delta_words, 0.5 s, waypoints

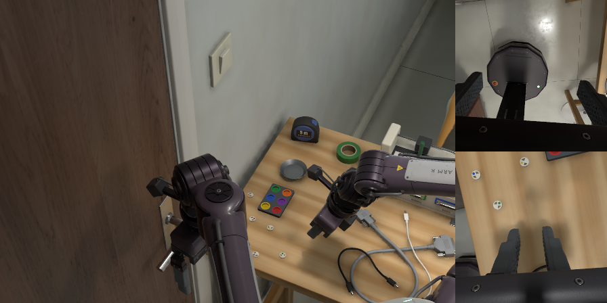R 151 1355 1041, -33 92 23, 58 1 82, 26. L -72 1052 741, 0 100 0, 61 0 79, 110. Camera 1439, -3 73 69, 100 4 0

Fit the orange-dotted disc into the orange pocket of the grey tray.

R left 131 down 23 away 149 tipnear 4 ccw 3 tipright 7 open 1 L down 1 away 1 tipaway 0
